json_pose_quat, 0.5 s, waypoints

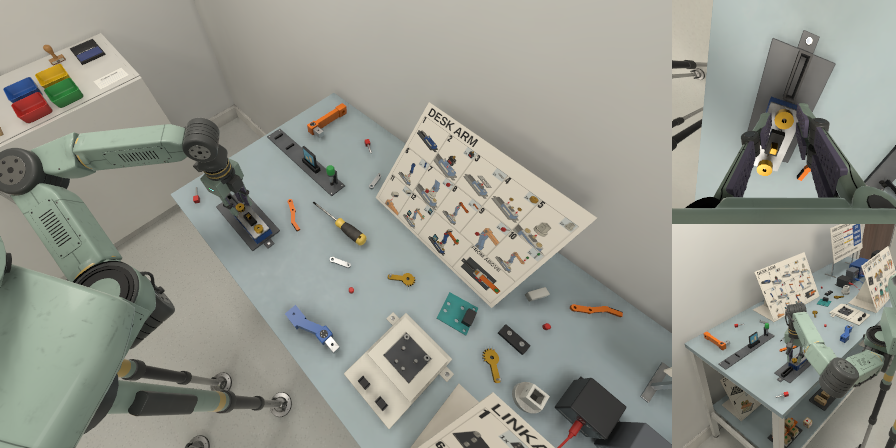R 569 -45 66, 0 0 -100, 97 -24 0, 31. Base. Camera 177 -476 795, 47 18 -86, 27 -96 -5
{"arm": {"position": [0.569, -0.045, 0.066], "rotation": [0.001, 0.787, 0.617, 0.000], "gripper": 0.031}, "base": [0.000, 0.000, 0.000]}

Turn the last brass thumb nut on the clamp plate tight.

{"arm": {"position": [0.569, -0.045, 0.065], "gripper": 0.000}}
